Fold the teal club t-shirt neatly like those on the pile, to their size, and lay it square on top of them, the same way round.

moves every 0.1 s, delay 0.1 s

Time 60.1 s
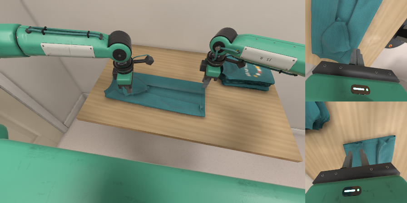C555 R565626364500600500478500402024e635558303 L479621349500600500502500400000e389551333

R499500494501493501512 L508500501500505501536
R498501489501486501500 L517501503499510501500e520498512
R499502487501483500500 L522501504499512501500
R499501487501482500500 L522501504500512500500
R497501487501483501500 L522502504500513500500
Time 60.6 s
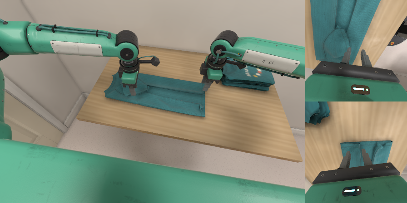C555 R564627360499600501498501400036e637559301 L486622351499600499488499401036e397551338

R497501488501483501500 L523502504500514500500
R498501488501483500500 L525502505500515500500
R498501488501483500500e503498497 L525502505500515501500
R498501487500483501500 L526502505499515501500
R498500487500483501500 L526502505499515500500
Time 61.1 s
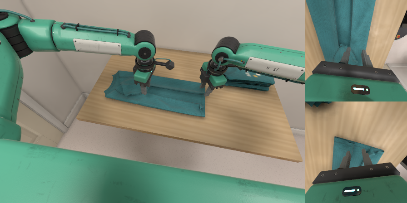C555 R563628353498600503530503405036e639559298 L499624354497600499461498408036e411552344

R497501487501483500500 L527502505500516500500
R497501488501483500500 L528501506500516500500e531501508
R497501488501483501500 L528502506500516500500e532501507
R498501487501483501500 L528502505500517500500e532503506
R498502487501483500500 L528502505500517500500e532505505
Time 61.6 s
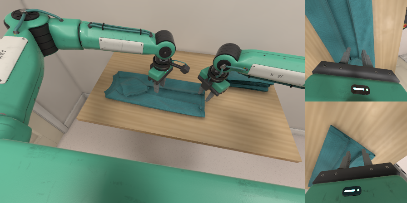C555 R561629347495600503559505420036e642559295 L514626358496600499436496424036e427554348

R497501488501483500500 L528501506500517500500e532504504
R496501487500483500500 L528503506499517500500e532505503
R497501487501483501500 L529503506499517500500
R497501487501482501500 L529502506500517500500
R497501487501483500500 L528502506500516500500
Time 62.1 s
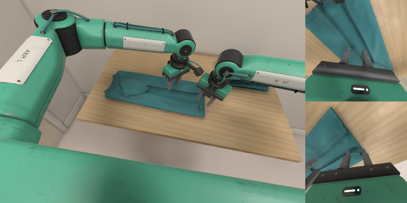C555 R560630340493600503582507443036e644560293 L530627362494600498414494448036e444555349

R497501487501483500500 L527502506500516501500
R497501488501483500500 L527502506500517501500
R497501488500483500500 L527502505500517500500
R497501488500484501500 L526503505500515500500e531504495
R498500492500490501500 L524502506500515500500e529501494
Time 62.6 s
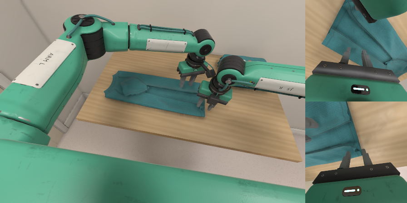C555 R559631334492600502596508472036e645560291 L545629365492600499403493477036e461558347

L524502505500515500500
L523502505500514500500
L523502505500514500500
L522501505500514500500
R499499499 L521502504500513500500
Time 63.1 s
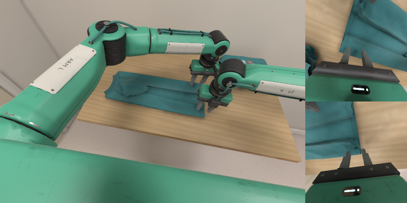C555 R559632333491600501597509478036e645561291 L559631369491600501400491505036e476560343

L520502504500512499500
L518501503500511499500
L510500501500506500500
hold
hold
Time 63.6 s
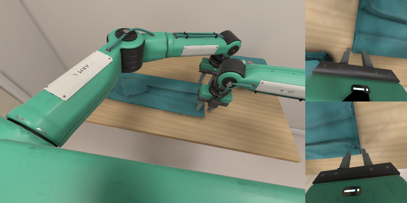C555 R559632333491600502597509477036e645561291 L567632371491600502403491522036e485562339

hold
hold
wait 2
L498499500
hold
hold
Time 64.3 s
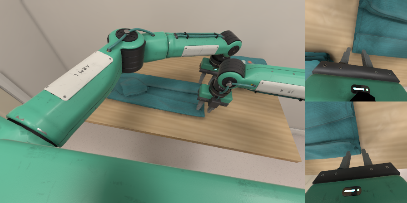C555 R559632333491600502597509477036e645561291 L567632371491600502403491522036e485562339

hold
R499505499 L497504500
R498511499 L495510501
R498513499 L495513501
R498512499 L496513501
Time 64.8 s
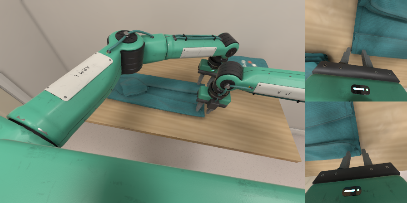C555 R558636333491600501597509477036e645563291 L566636372491600502403491522036e484564339

R499509499 L497510500
R499506499 L498506500
R499505499 L499504499
R499505500 L499504499
L499503499
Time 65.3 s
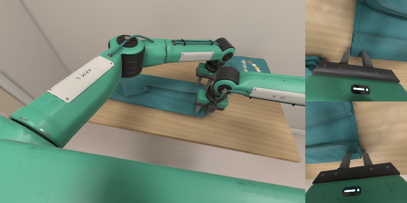C555 R558640333491600502597509477036e644565291 L566640372491600502403491522036e484567339

hold
hold
hold
R498501499501500499497 L498501499500500500497
R497501500 L497501499
R497501500500500500497 L496501500500500500497
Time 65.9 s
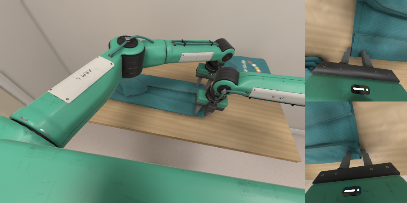C555 R558640333491600503597509478033e644565292 L566640372491600502403491522033e484567339

R497501500 L496501500e499498500
R497501500500500500497 L496501500500500500497
R496501500 L496501500
R497501500500500499497 L496501500500500500497
R497501499e497499504 L496501500
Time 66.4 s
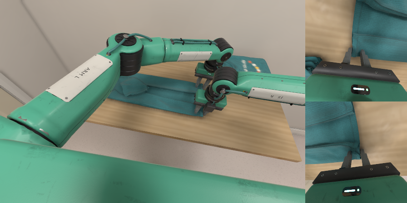C555 R557640333491600503597509478026e643565293 L564640373492600502403491522025e483566340

R497502499499500500497e497498504 L496501500500500500497
R496502500 L496501500
R497502500500500500497 L497501500500500500497
R497502499 L496501500
R497502499500500499497 L496501500500500500497
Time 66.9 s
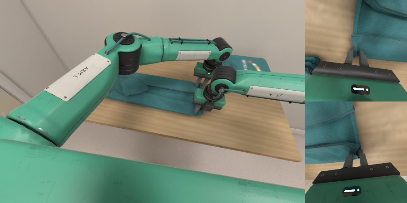C555 R556639334491600502597509477020e643564294 L563639373492600502403491522019e482565341

R496502500 L496501501
R497502500500499500497 L496501500500500500497
R497503499 L496501500
R498503499500500500497 L497501500500500500497
hold
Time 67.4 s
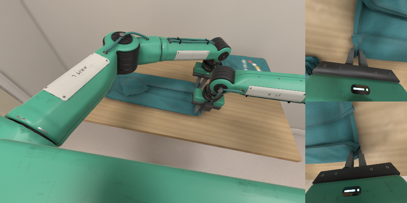C555 R555639334491600503597510478012e642564295 L562639373491600502403491522013e481565341

R498503499499500499497
hold
R499503499 L499502500
hold
hold
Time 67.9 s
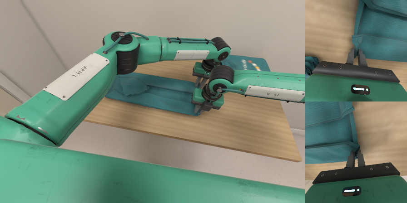C555 R555639334491600502597509478010e642564295 L562639373491600502403491522013e481565341

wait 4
R497497499500500499497 L496496500500500499497
R494492500500500499506 L493491501500500499497
R490489501500500498506 L491488502500500498497
R489487501499500498506 L490486502500500498497
R489486501499500498500 L489485501499500498500
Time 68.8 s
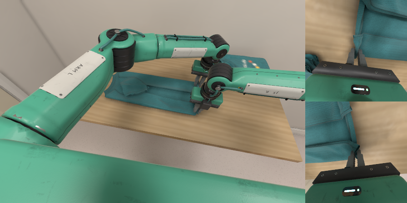C555 R552636334493600502597507478006e639562298 L559636374493600502403493522011e475563343

R489485501500500498506 L488485501499500498497
R486483502500500497500 L486483502500500497500e482490506
R484482502499500497506 L485482503500500497500e482490506
R484481503499500497500 L484481503499500497500e480490505
R484481503499500497500 L484481503499500497500
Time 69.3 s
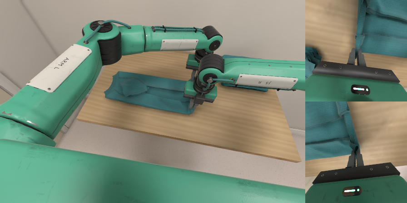C555 R545628336498600500597502478004e632557305 L553628375498600501403498522008e465558346

R483479503500500497500 L483478504499500496500
R482480502500500497500 L481479503499500496500
R481479503499500496500 L480478504499500496500
R480479503499500496500 L480478504499500497500
R480479503499500496500 L480479504499500497500
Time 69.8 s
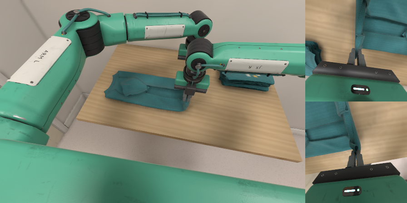C555 R536617338504600499597496478004e621551313 L543617377505600499403505522007e451553348

R481479504499500496500 L481479503499500496500
R480480503499500496500 L480480503499500496500e478493501
R480481503499500496500 L480481504499500496500e478494500
R481482503500500496500 L481482504499500496500e478495499
R481483503499500496500 L481483503499500496500
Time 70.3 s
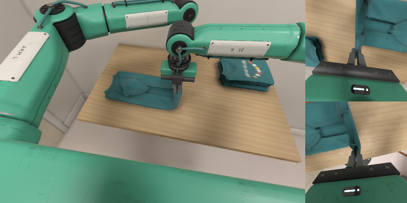C555 R526607340512599497597488478004e608544320 L533607380512599497403512522007e438550349

R482484503499500497500 L482483503500500496500
R482485503499500497500 L482485503499500497500
R483487502500500496500 L483487503499500497500
R484488503500500497500 L484488503499500497500
R485489502499500497500 L484489503499500497500
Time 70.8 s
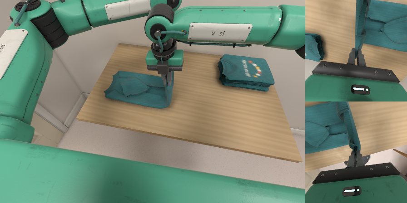C555 R517599342518598496596481478004e596539324 L524599382518598496404519522007e427548347

R486490502499500497500 L486490503500500497500
R487492502500500497500 L487491502500500497500
R488493501500500498500e483492502 L488492502499500498500e489498498
R490493501500500498500e485490501 L490494501499500498500
R491494501e487488500 L491495501500500498500
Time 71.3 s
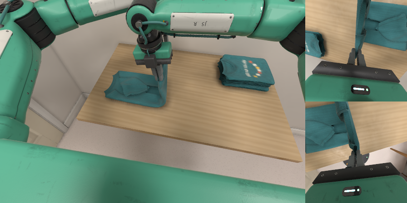C555 R509594343523597495595476478004e586534325 L517594384523597495405524521007e420547346

R493496500500499499500e488489500 L493495501
R494497500499500499500e489491500 L494496501500500499500
R497498500500500499500
R500499499
R501499499500500500500
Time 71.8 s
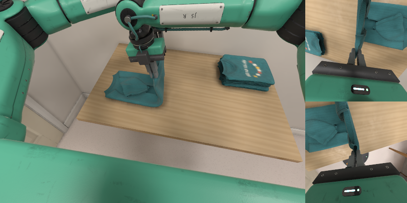C555 R506593344525597495594474479004e582530325 L513593384525597494406526521007e417547345

hold
R501499498
hold
L501499498
L502499498
hold
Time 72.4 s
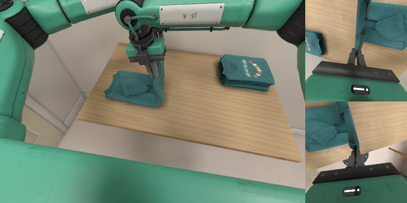C555 R506593344525597494594474478004e582530325 L514593384525597494406526521007e417547345

hold
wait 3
R502499499 L502499499 B500501500
R503499498 L503499498 B500502500
R504499498 L504499498 B500504500
R505499498 L505499498 B500505500
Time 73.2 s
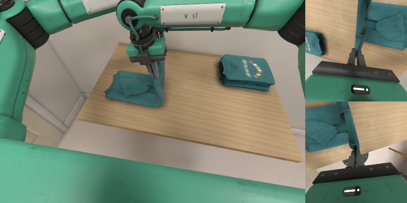C555 R507593344525597494594474478004e583530325 L515593384525597494406526521007e418547345

R506499498 L506499498 B501506500
R507499497 L507499497 B501507500
R509500497 L508499497 B501508500
R509500497 L509499497 B500509500
R510499496 L510498497 B500509500
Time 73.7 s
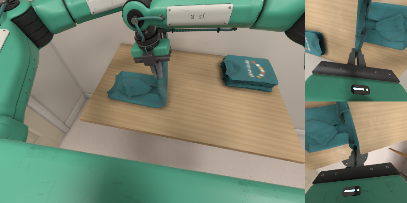C555 R511593343525597494594474479004e587530324 L519593383525597494406526521007e421547346

R511498496 L511499496 B501510500
R512499496 L512499496 B501512500
R512500497 L513499496 B501513499
R513499496 L512499496 B501513499
R514499495 L514499496 B501514500
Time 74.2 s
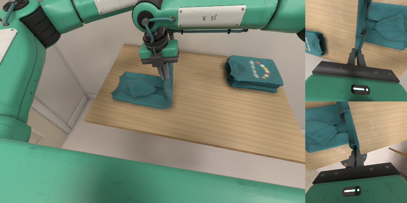C555 R517593342525597494594474479004e594530323 L525593382525597494406526521007e426548347

R515499496 L515499495 B501515500
R515499496 L515499495e515497502 B501515500
R515499496 L515499496 B501515500
R516499495 L516499495 B501516500
R516499495e514497494 L516498495 B501517500
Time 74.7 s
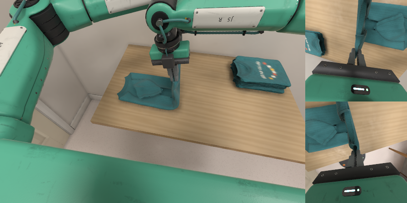C555 R525593340525597494594475478004e601530320 L533592380525597494406526521007e433546348

R516499495 L516499495 B501517500
R516499495 L516499495 B501517500
R517499495 L517499495 B501517500
R517499495 L517499495 B501518499
R516499495 L516499495 B501517499
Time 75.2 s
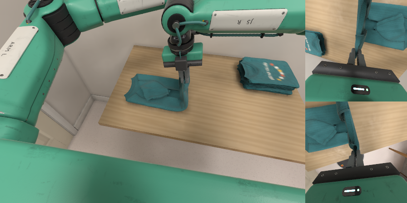C555 R534593338525597494594475479004e610529316 L542593378525597495406525521007e441546348

R516499495 L517499495 B502517500
R517499496 L516499495 B502517500
R516500496 L516499495e515498499 B501517500
R515499495 L515499496500500499500 B501516500
R515499494 L515498495 B501516500
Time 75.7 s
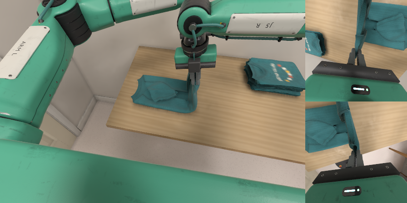C555 R543593336525597494594475479004e618530312 L551593376525597495406526521007e449546348

R515499496 L514499496 B501515499
R514499496 L514500496500500500500 B501515500
R513499496 L514499495 B501514500
R512499496 L512499496 B501514500
R511499496 L511499496 B501513500
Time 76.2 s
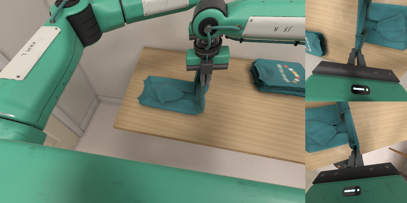C555 R551593334525597494594475479004e625531307 L559593374525597494406526522007e456546348

R511499496 L511499496 B501512500
R510499497e506498494 L509499497 B500510500
R509499497 L509499497 B500510499
R508499497 L508499496 B501509499
R507499497 L507499497 B501508500
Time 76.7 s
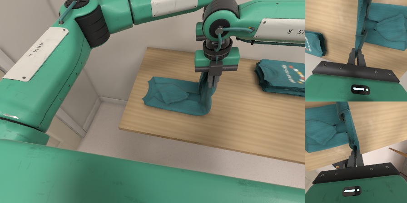C555 R556593333525597494594475479004e629530304 L564593373525597495406526522007e462546347

R506500498 L506499499 B501507500
R505499498 L505499498 B500507500
R504499498 L503499498e507498499 B500505500
R502499498 L502499498 B500504500
R502499498 L502498498
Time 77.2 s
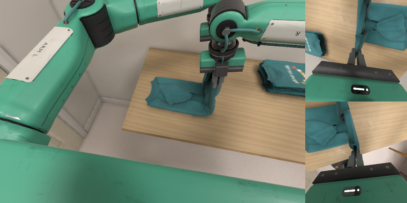C555 R559593332525597494594475479004e632531302 L567593372525597495406526522007e465546346

B500501500
hold
hold
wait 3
R496500500500500499500 L496500500500500499500
R493501500500499498500 L493502500
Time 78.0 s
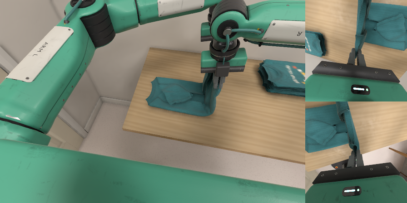C555 R560593332525597494594474479004e631531302 L567593372525597495406526522007e464546346

R490502501500499498500 L490503501499499498500
R489503502500500498500 L489503502499499497500
R488505502499500497500 L488504502499500497500
R487506502499500497500 L487505502500500498500
R485506502500500497500 L485506502500500497500
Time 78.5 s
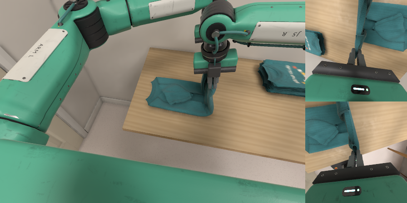C555 R555595334529595493593470480004e625531307 L562595373529595493407530521007e457549348

R484506502500500497500 L484507503499500496500
R483508503499500497500 L482508503499500496500
R482509503499500496500e477501515 L482509502499500497500e480509502
R481511503499500496500e473494514 L481510503499500496500e479509501
R481511503500500496500e470490513 L481511503499500496500
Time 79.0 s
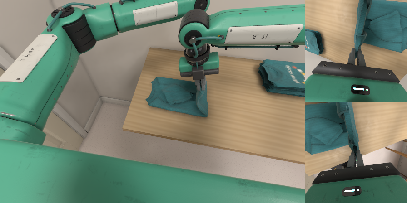C555 R546600335535593492591464480004e613531315 L554600375535593492409536520007e445554349

R480512504500500496500e471496513 L480512503499500496500
R479513504499500496500e471503514 L480513504500500495500
R479515504499500496500 L479515504499500495500
R479515504499500496500 L479515504499500496500
R479515504499500496500 L479515504499500496500
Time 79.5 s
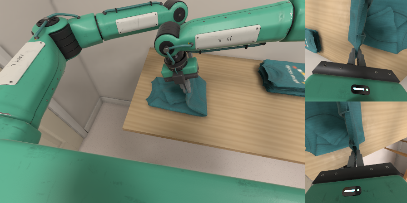C555 R535608338542590490588457480004e597532322 L543608377543590490412544519007e432561348

R479516504499500496500 L480515503499500495500
R479517504500500495500 L479517503499500495500
R480517503500500495500 L480517504499500496500
R481516503499500496500 L481516504499500496500
R482516503499499497500e469506505 L482516503499500496500e482513493
